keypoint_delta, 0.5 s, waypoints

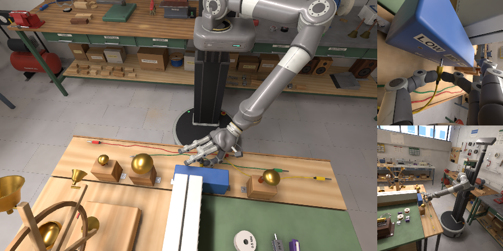R 46 699 333, -66 59 -47, -65 -76 -5, 6, tips 0 -18 159, 30 99 175, 0 12 159, -30 104 173. Base. Camera 760, -1 80 60, 100 1 0

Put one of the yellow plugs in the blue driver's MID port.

R492508501503503501497497500t500498500i500500500m500501500r500500501 B500500500
